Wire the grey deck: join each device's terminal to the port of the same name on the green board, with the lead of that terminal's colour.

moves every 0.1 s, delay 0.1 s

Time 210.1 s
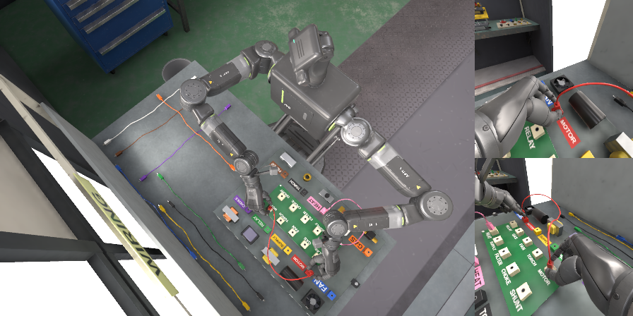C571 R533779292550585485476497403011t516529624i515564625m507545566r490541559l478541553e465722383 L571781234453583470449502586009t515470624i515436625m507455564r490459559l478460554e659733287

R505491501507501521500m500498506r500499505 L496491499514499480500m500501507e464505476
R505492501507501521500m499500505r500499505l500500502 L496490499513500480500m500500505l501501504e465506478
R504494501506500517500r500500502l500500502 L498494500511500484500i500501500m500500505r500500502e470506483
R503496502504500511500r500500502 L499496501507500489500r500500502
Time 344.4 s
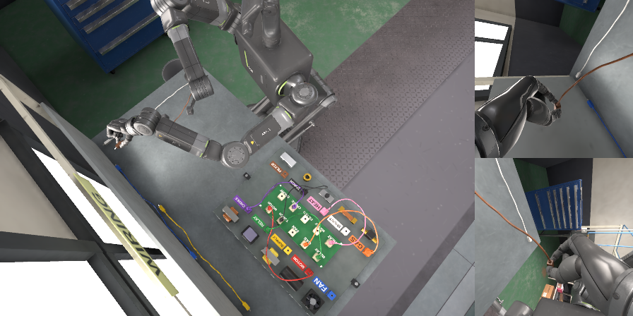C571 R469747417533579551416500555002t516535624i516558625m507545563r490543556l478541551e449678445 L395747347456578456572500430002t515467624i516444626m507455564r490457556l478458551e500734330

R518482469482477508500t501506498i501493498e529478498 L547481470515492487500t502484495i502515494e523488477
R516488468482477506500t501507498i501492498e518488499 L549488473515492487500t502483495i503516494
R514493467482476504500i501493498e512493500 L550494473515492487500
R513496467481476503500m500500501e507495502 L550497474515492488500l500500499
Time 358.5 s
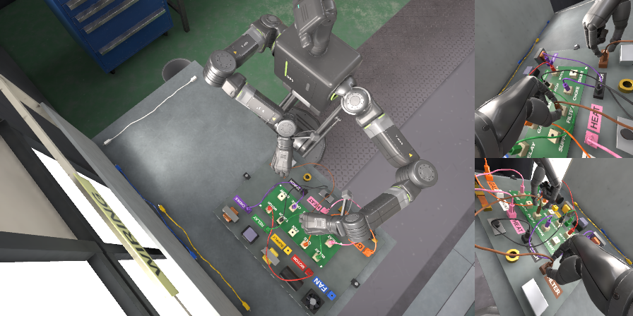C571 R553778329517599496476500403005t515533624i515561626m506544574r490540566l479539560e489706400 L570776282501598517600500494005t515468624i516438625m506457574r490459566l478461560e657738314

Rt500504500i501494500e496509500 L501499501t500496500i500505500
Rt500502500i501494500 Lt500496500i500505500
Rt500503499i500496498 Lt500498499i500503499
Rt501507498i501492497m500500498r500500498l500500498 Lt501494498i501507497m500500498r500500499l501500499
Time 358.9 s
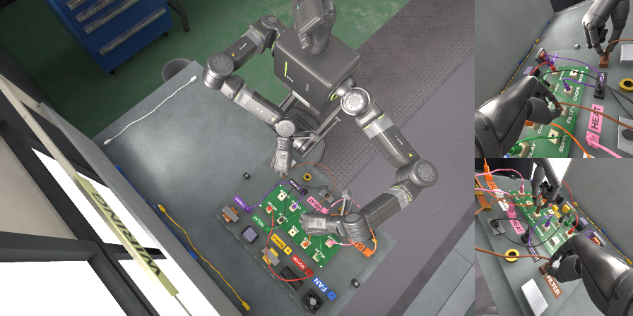C571 R552778329517599496476500403000t515535625i516556626m506544574r490540566l479539560e488709399 L570776282501599517600500494001t515465625i516441626m506456574r490459566l478460560e657738314

Rt501508497i501494497m500500497r500500497 Lm500500497r500500497l501500497
Rt500509498i501492498m500500497l500500497 Lt501492498i501507498
Rm500500497r500500497 Lm500500497r500500497
Ri501492498m500500497l500501498 Lm500500497r500500497l500500498
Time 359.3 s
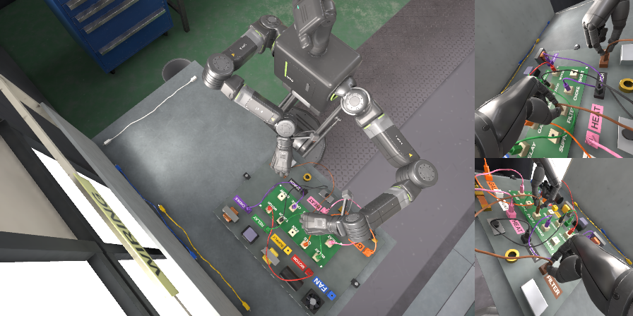C571 R552778329517598496476500403000t515536624i516554625m506544571r490540564l479539558e488709399 L570776282501599517600500494000t515464624i516444625m506456572r490459563l479460557e657739314

Rt501510497i502491497m500500497r500500497l501501498 Li501506498m500500497
R500502502t501512496i502489496m500500497l501501498e498508499 L500502501t500492498i501507498m500500497r500499498l500499498
R499503502e496513499 L500503500t501491497i502508497m500500497r500499498l500499498
R499506502t501514495i502487495m500500497r500501498l500500498e495517499 L500505500t501490497i502509497m500500497r500499498
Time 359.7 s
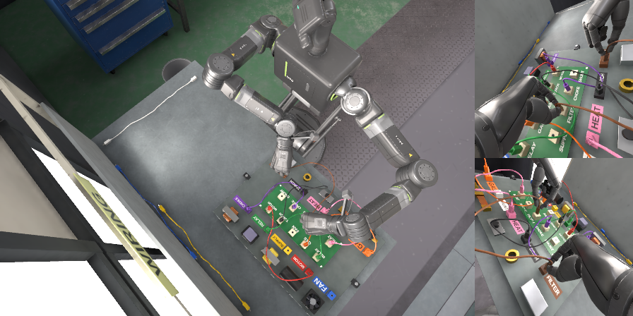C571 R552777329517599496476500403000t515536625i517553626m506544568r490540561l479540555e488709399 L570776282501599517600500494000t515463624i516445625m506456568r490459561l479460555e657739314

R499508502e495518499 L501508500t501488496i502510496r500499498l500499498
R499511502m500500497r500501497l500500498e495519499 L501511501i501511496m500499498r500499498l500499498
R499513502e495520499 L501513501
R499512501e496520499 L501515500m500499498r499499498l500500498
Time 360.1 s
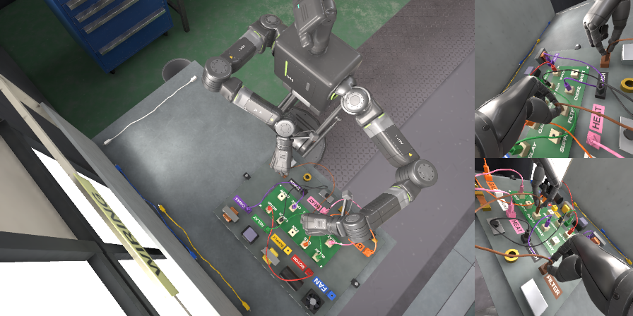C571 R552779329517598495476500403000t515537624i517553626m506544565r490541558l479540553e486714399 L570776281500599517600501495000t516463624i517446625m506456565r490458558l478459553e657739314

R499513503m500501499r499501499l500501499e497518499 L501516501
R500513503e498514499 L501515502
Re499511499
hold
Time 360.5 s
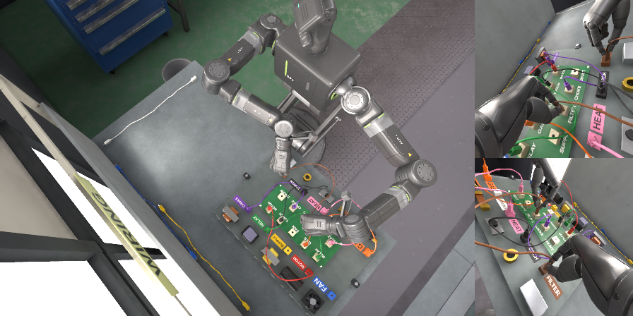C571 R552779329517598495476499403000t515537624i517554626m506545563r490542557l478541552e485719399 L569777281499599517600501495000t516462624i517447624m506455564r490457556l478459551e657739314

hold
hold
hold
hold
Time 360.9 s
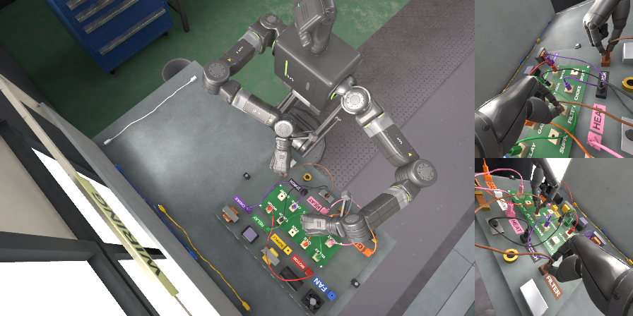C571 R552779329517598494476499403000t515537624i517553626m506545563r490542557l478541551e485719399 L569777281499599517600501495000t516462624i517447624m506455563r490457556l478459551e657739314

R500509503r500501499l500501499 L502509501m500500499
R500506502t501507498i501493497m500500502r500500501l500500501e499510499 L501506501t500494498i501503499m500501501r500501501l501501501
R500503502t500496499i499505499m500500504r501497503l501498505e499511499 L501503501t499505500i499493501m500503505r500502504l501502506
R500501502t500489500i498514500m500497508r500499506l501498505e499506500 L500501502t499512500i498485501m500501509r500501506l501502505
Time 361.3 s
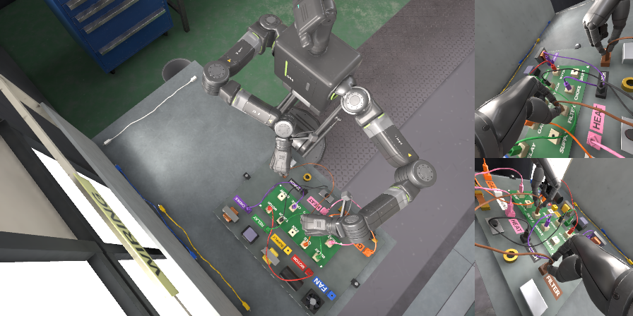C571 R552779328517598495476500403000t515537624i517554625m506545564r490542557l478541552e485720399 L569777281500599517600501494000t516462624i517447624m506455564r490458557l478459551e657739314

Rt500488500i498515500m500499508r500499505l501498506 Lt499513500i498484501m500500508r500501505l500501504
R500499502t500489501i498514500r500500503 L500500502t499511501i498484501r500500502
R500494502t500496501i499505500m500501503r500500502l500500503 L501494502t500504500i500495500m500500502r500500502l500500502
R498487503i500501500m500500502r500500502 L500488500m500500502r500500502
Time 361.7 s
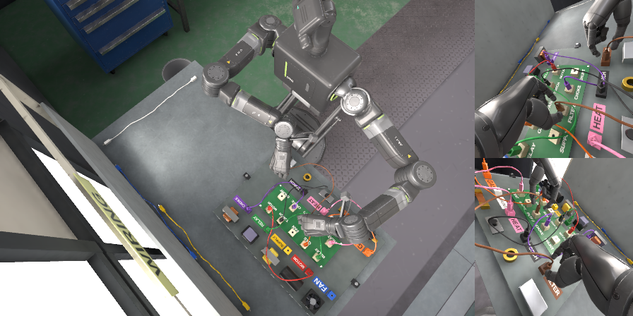C571 R552779329517599496476500403017t515525624i515570625m507544573r490540563l479539558e484721399 L569777281501598517600500494017t515475624i515430625m506456573r490459562l478461556e657739314

R487476506500501501500t500501500i500498500r500500502l500500501 L497478490499500500500t500499500i500502500l501500502
R475466511500504502500r500500502 L491469481498500500500r500500502l501500502
R468463520502511506500r500500502 L475465483494502500500
R467466529504517510500e495465516 L458468492489503500500r500501501e451505478
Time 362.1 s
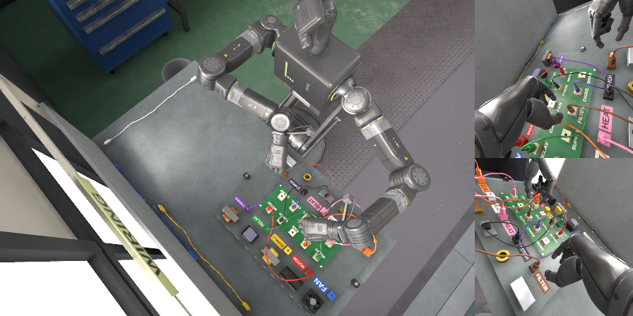C571 R545768331514599495472500404016t515525624i515569625m507543574r490540565l479539559e481715403 L567767275501599515600500494016t515475624i515431625m506456574r490459565l479461559e652741311

R470473534506522512500e504463511 L446475502486504501500r500501501e449502480
R474480535507525513500 L442482508485505501500
R477487535509526513500 L439489512484505501500
R477492535511526513500 L439493513484505501500
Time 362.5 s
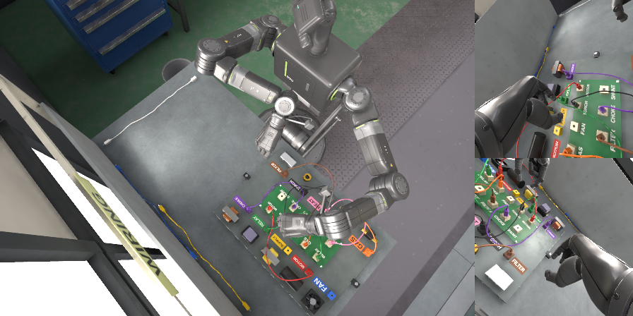C571 R532758345498600502444500417016t515525624i515569625m507543574r490540566l479539559e482701408 L545758275500600497599499488016t515475624i515431625m507456574r490460566l479461560e634742304

R477496534512526512500e517478499 L440496514484505502500
R478499534512526511500e520472502 L441498514485505503500
R480500531512524509500e516477503 L446500514486504503500
R482500528511521507500 L452501513487504503500
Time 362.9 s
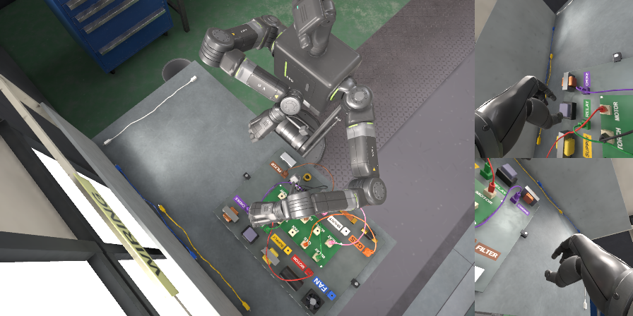C571 R523756359486597521418501443016t515525624i515569625m507543574r490540566l479539559e488690409 L520756280496597475598499481016t515475624i515431625m507456574r490460566l479461560e615742301

R487501519508515505500 L467500509491503502500
R493501511505509503500 L481500506495502501500
R498501505
L499500502
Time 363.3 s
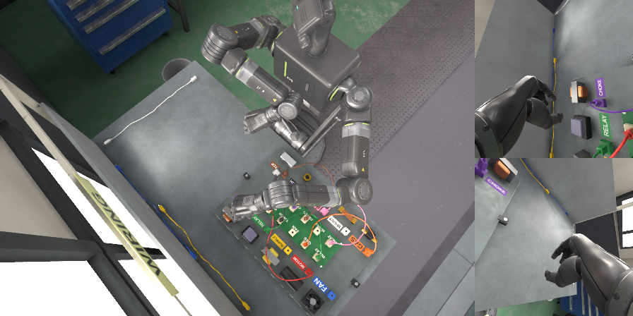C571 R518756366486593533409501459016t515525624i515569625m507543574r490540566l479539559e491687409 L507756282493593465597498478016t515475624i515431625m507456574r490460566l479461560e604742302

hold
hold
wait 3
R501501502
hold
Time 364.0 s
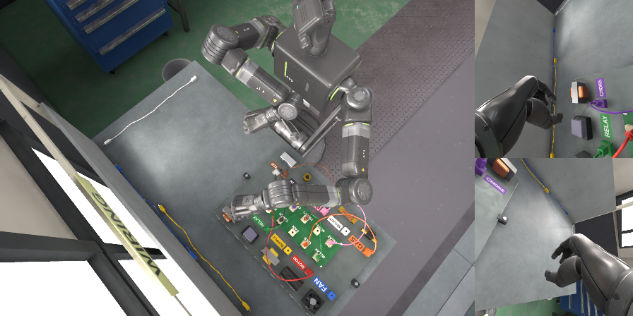C571 R518756366486593533409501459016t515525624i515569625m507543574r490540566l479539559e491687409 L507756282493593465597499478016t515475624i515431625m507456574r490460566l479461560e604743302

hold
R500500501
hold
B502498496
B508493485
B516485469
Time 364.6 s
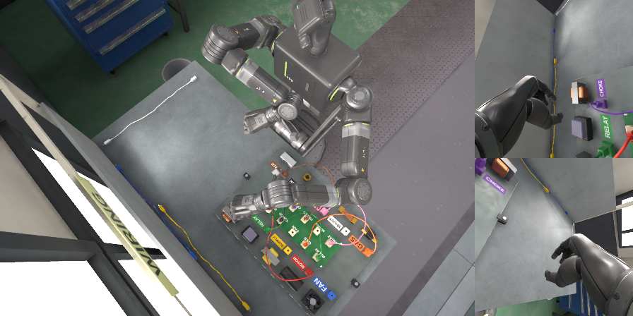C571 R518756366486593534408501460016t515525624i515569625m507543574r490540566l479539559e491687409 L506756283493593465597499477016t515475624i515431625m507456574r490460566l479461560e603743302

B524476453
B530469440
B535465431
B536464428
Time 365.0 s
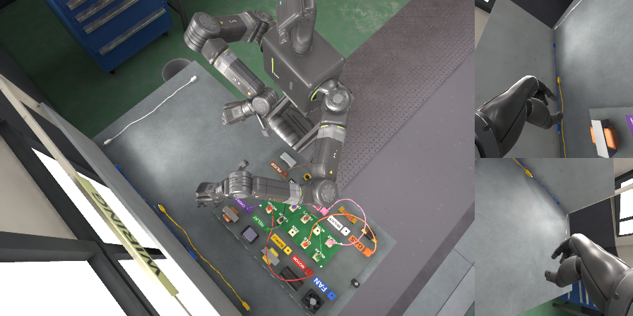C571 R494757377491593535404501473016t515525624i515569625m507543574r490540566l479539559e476687421 L470756296488593467593499463016t515475624i515431625m507456574r490460566l479461560e575743301

B535465429
B532467433
B528472443
B521478457
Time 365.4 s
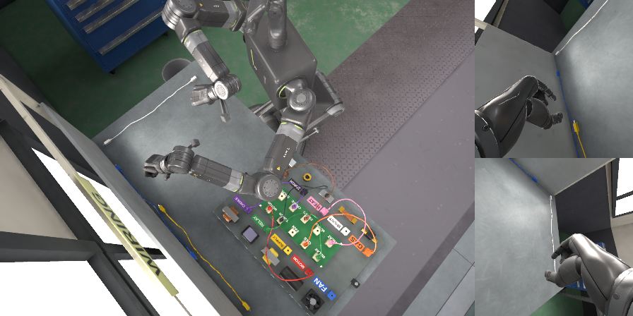C571 R466756397498593536400501493016t515525624i515569625m507543574r490540566l479539559e456687445 L427756322482593470584499446016t515475624i515431625m507456574r490460566l479461560e528742306

B514486472
hold
hold
hold
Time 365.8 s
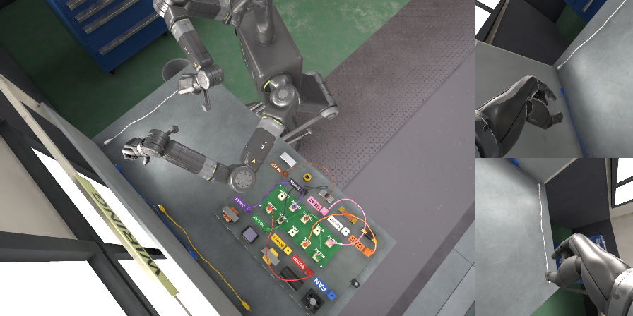C571 R455757406501593536400501500016t515525624i515569625m507543574r490540566l479539559e448687457 L412756334480593470580498440016t515475624i515431625m507456574r490460566l479461560e507742313

hold
hold
hold
hold
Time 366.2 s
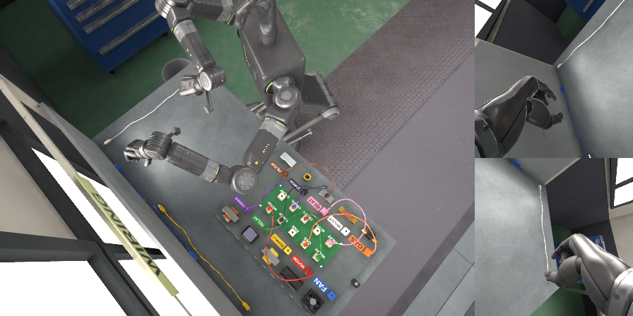C571 R456757405501593536400501500016t515525624i515569625m507543574r490540566l479539559e448687456 L412756333480593471580499440016t515475624i515431625m507456574r490460566l479461560e508742313

hold
R502499502 L501499501
R500500504501502500500 L497499504499500501500
R498500509503505500500 L491500509498501502500
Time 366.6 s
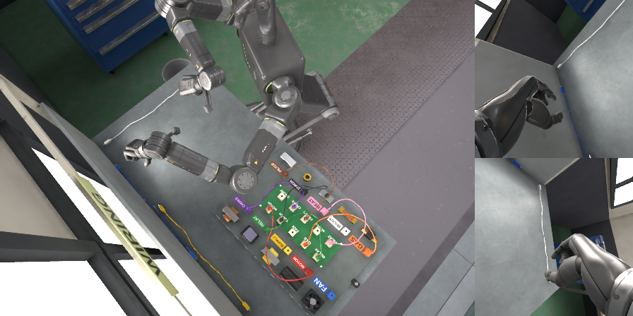C571 R456756405501593536400501500016t515525624i515569625m507543574r490540566l479539559e448687457 L412756333479593471580499440016t515475624i515431625m507456574r490460566l479461560e507742313

R496500517506510500500 L480500517495502504500
R495501526510516499500e503497498 L470501525492504506500
R494503533512520498500e506493498 L461502532490505508500
R493505537513523498500e505493500 L457505535489505509500
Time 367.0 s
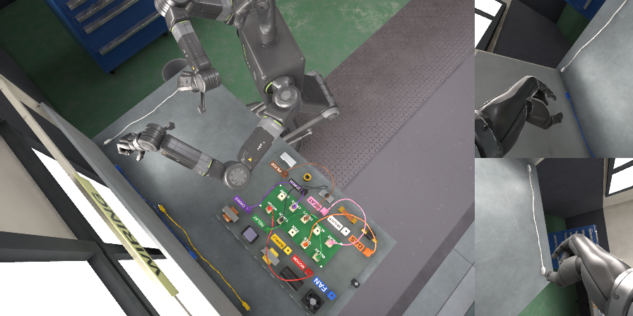C571 R455757413509589545401501517016t515525624i515569625m507543574r490540566l479539559e448687457 L403757340472589465578499437016t515475624i515431625m507456574r490460566l479461560e501743316

R492508539514523497500e497503502 L455507536489505510500
R491510539514524495500e490511505 L454510535489505510500
R491515539513523494500e485517508 L454514534489504510500
R490519540512523493500e484518511 L455519534489505511500
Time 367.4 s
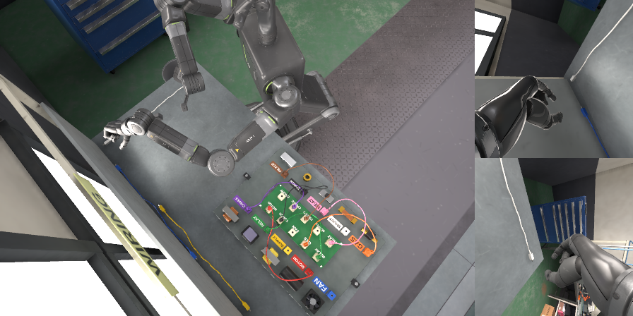C571 R452760429531578555413500548016t515525624i515569625m507543574r490540566l479539559e447686460 L383760354459579454574499432016t515475624i515431625m507456574r490460566l479461560e489743328

R490524540511522493500 L456525532490505511500
R490529538510520493500 L458531528491504510500
R491538532507516494500 L465539523493503508500
R493544525505511495500 L474544517495503506500
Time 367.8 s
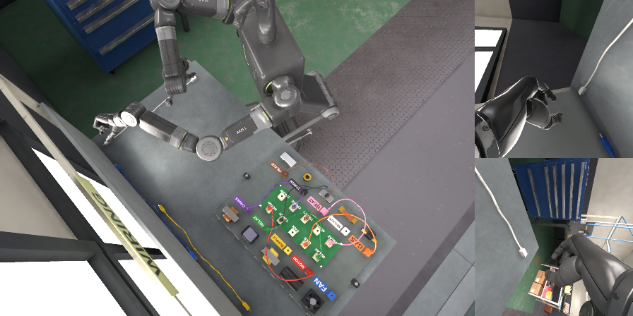C571 R449771445555565553431500572016t515525624i515569625m507543574r490540566l479539559e440694467 L365770366446566447570500428016t515475624i515431625m507456574r490460566l479461560e479747343

R497542514503506497500 L486543509497502504500
R500535505 L496536503
R501523501 L502523500
R501511501 L503511501
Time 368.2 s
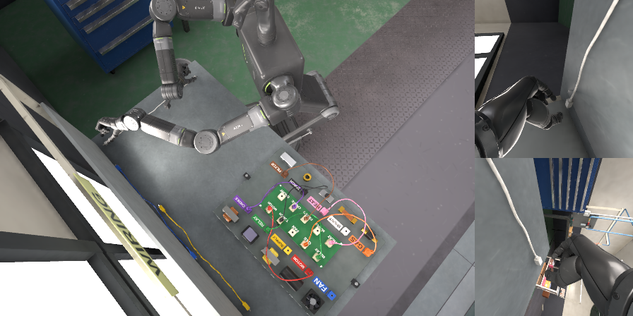C571 R448787449561561550437500578016t515525624i515569625m507543574r490540566l479539559e435707468 L359787369442562446568500427016t515475624i515431625m507456574r490460566l479461560e477754353

R501503501
R501501501
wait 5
R501499502
L502498501
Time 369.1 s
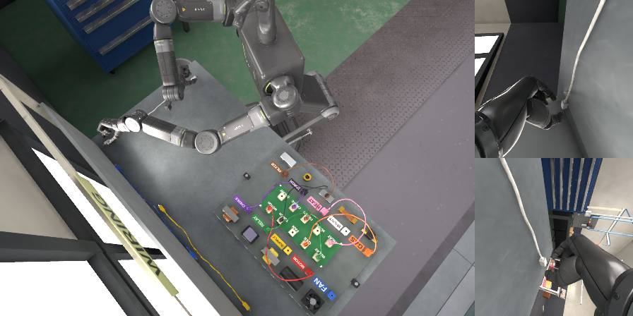C571 R448789449561561550437500577016t515525624i515569625m507543574r490540566l479539559e434709467 L359788369442562447568500427016t515475624i515431625m507456574r490460566l479461560e477756353

hold
R500499501
hold
R500503501t500505500i500496500 L501503502t500495500i500504500
R500510501499501500500 L501510502
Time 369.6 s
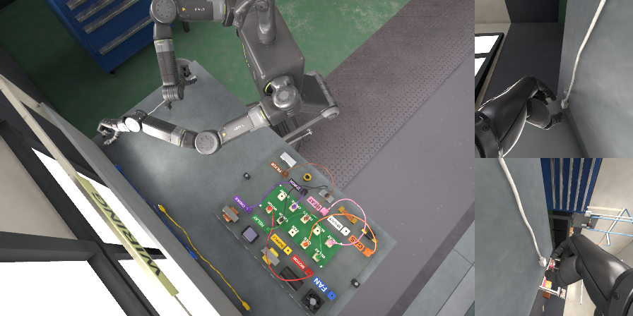C571 R448788449561561550437500577016t515525624i515569625m507543574r490540566l479539559e434709467 L359788369442562447568500427016t515475624i515431625m507456574r490460566l479461560e477756353

R500513501i500496500 L501514502t500495500i500505500
R500511501t500504500i500496500 L501512502t500496500i500505500
R500507501t500504500i501496500 L502507502t500496500i500505500
Rt500504500i501496500 Lt500496500i501505500
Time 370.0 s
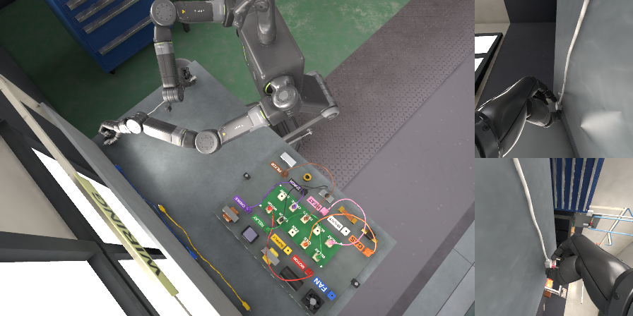C571 R448793449561562549437500578008t515530624i515564625m507543574r490540566l479539559e434712467 L359793369442562447568500427008t515469624i515436625m507456574r490460566l479461560e477757354

Rt500504500i501496500 Lt500496500i501505500
Rt500504500i500496500 Lt500496500i500505500
Rt500505500i500496500 Lt500499500i500502500
Rt500505498i500495498r500500499 Lt501493497i501507497m500500499r500500499l500500499
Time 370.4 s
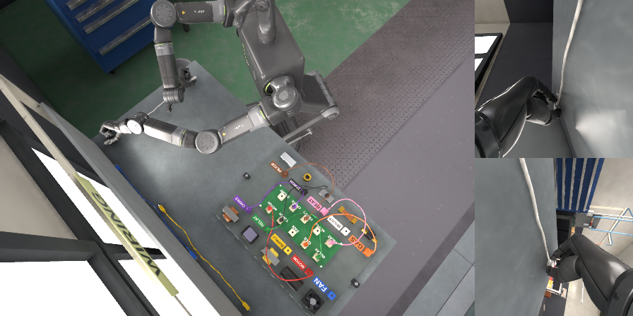C571 R448793449561562549437500578002t515534625i516560626m507543574r490540566l479539559e434712466 L359793369442561447568500427003t515466625i516440626m506456574r490460566l479461560e477758354

Rt501511496i502489496m500500497r500500497l501500498 L501499501t501487495i502513495m500500497r500500497l500500497
R501499502t502516493i503484493 Lt501490496i502511496l501500497
R501498502m500500497r500500497l501500497 L502498502t500494499i501507498m500500497r500500497
Rt501516494i502484494m500500497r500500497 L502498502m500500497r500500497l501499497
